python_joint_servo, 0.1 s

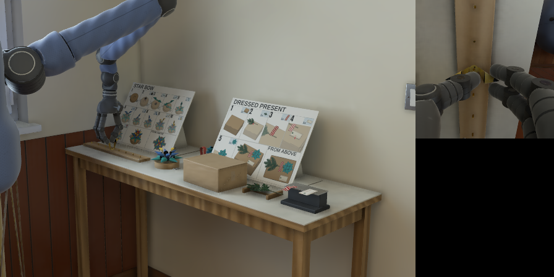R joints -29 120 8 122 -55 14 12, 555 -529 63, -3 5 -100, -54 84 6, 12, tips 0 -18 177, 15 16 179, -15 17 178. Torso joints 610. Base. Camera -2056 -442 645, 96 -19 -22, -19 -98 1
arm.servo_j([-0.499, 2.100, 0.137, 2.123, -0.967, 0.238, 0.216])
arm.gripper.move(0.012)
arm.move_thumb(0.000, -0.018, 0.177)
arm.move_index(0.015, 0.016, 0.179)
arm.move_middle(-0.015, 0.017, 0.178)
torso.move(0.610)
base.move(0.000, 0.000, 0.000)

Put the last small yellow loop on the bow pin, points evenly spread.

arm.servo_j([-0.502, 2.098, 0.136, 2.125, -0.964, 0.232, 0.216])
arm.move_thumb(0.000, -0.017, 0.177)
arm.move_index(0.015, 0.016, 0.178)
arm.move_middle(-0.015, 0.016, 0.178)
